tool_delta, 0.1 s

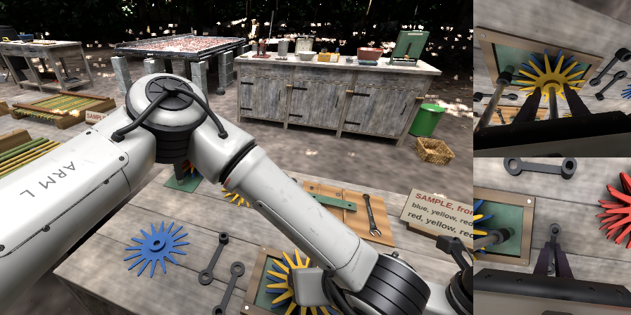R 338 517 144, 0 100 0, 94 0 -34, 13. L 148 465 241, -2 87 50, -100 0 -4, 56. Base. Camera 530, 0 55 83, 100 0 0

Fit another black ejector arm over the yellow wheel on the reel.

R500500500500500500494 L496500489 B500500500
